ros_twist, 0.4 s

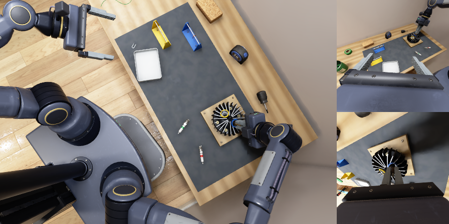R 536 -232 89, -7 40 -92, -41 -85 -34, 9. L 336 215 319, 68 -49 -54, -63 -77 -9, 110. Base. Camera 274 -144 990, 9 12 -99, 79 -61 0

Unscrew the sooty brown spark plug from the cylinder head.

right_twist: {linear: {x: 0.000, y: 0.000, z: 0.000}, angular: {x: 0.06, y: -0.36, z: 0.80}}
right_gripper: {position: 0.019}
left_twist: {linear: {x: 0.000, y: 0.000, z: 0.000}, angular: {x: 0.00, y: 0.00, z: 0.00}}
left_gripper: {position: 0.110}
cmd_vel: {linear: {x: 0.000, y: 0.000}, angular: {z: 0.000}}
